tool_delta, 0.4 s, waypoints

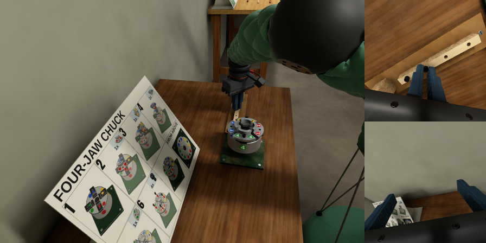R 175 109 996, -94 30 -15, -3 37 93, 110. L 163 556 789, 0 100 0, -87 0 -49, 9. Camera 1416, -5 61 79, 100 8 0

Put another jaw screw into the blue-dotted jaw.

R500501500500500500500 L499500490500501501491
